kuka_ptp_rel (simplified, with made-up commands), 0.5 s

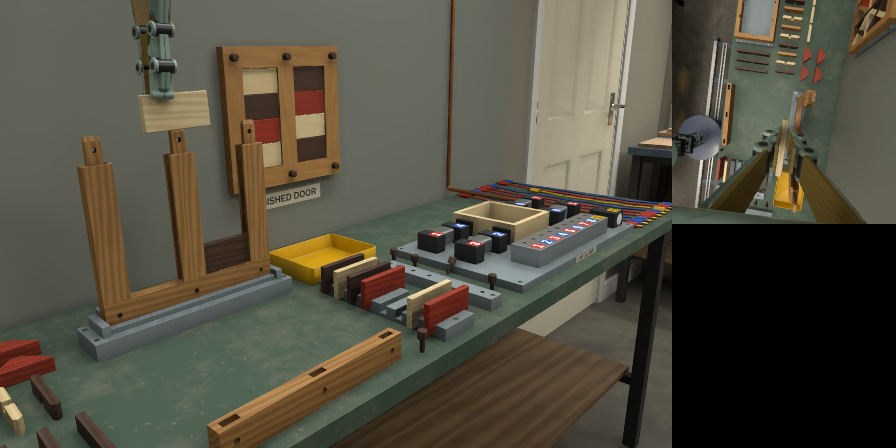R joints -25 44 56 4 81 113, 882 416 390, -4 6 -100, 100 1 -4, 11. Torso joints 135. Base. Camera 87 803 412, 71 -65 -28, -69 -73 -3

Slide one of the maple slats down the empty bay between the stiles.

PTP_REL {A1 -0.91, A2 6.34, A3 -14.46, A4 -0.61, A5 6.65, A6 2.11}
GRIP(0.0)
